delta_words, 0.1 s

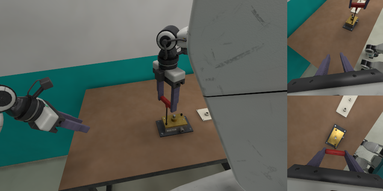R 63 404 466, -1 100 0, 48 0 -88, 77. L -260 404 368, 36 85 40, 74 0 -67, 42. Base. Camera 586, -5 61 79, 100 8 0

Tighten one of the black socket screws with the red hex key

R up 7 tipaway 0 close 10 L right 0 B500500500
